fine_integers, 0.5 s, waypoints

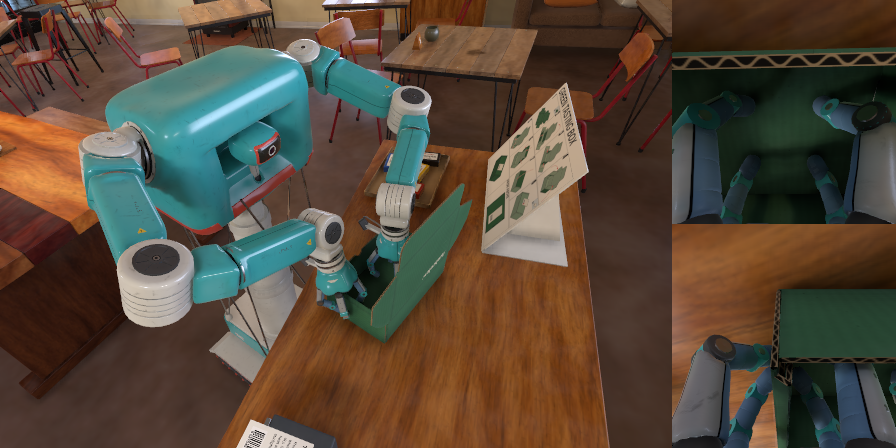R 445 -117 33, 22 -1 -98, 73 67 15, 16, tips 0 -14 116, 16 0 118, 0 16 119, -15 0 117. L 470 41 15, 1 0 -100, -65 76 -1, 66, tips 0 40 123, 40 0 123, 0 -40 123, -40 0 123. Base. Camera 768 -484 719, -49 56 -67, 79 60 -8
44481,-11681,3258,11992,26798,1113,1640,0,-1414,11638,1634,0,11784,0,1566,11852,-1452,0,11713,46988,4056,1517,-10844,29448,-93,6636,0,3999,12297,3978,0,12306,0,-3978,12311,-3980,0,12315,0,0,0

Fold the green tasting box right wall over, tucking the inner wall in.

44544,-11827,3178,11999,26845,1070,37,0,-750,11267,-39,0,10791,0,-496,10466,239,0,10614,47122,4341,4646,-11036,29571,-586,4052,0,2651,12304,2630,0,12287,0,-2638,12320,-2657,0,12286,0,0,0
